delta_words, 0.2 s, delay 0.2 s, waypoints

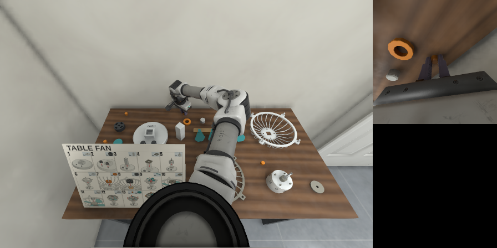R -15 683 635, 14 97 18, -76 0 64, 17. Base. Head 0 52. Camera 700, 0 78 62, 100 0 0

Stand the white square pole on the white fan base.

R right 0 ccw 1 open 19 B499500500 E499499
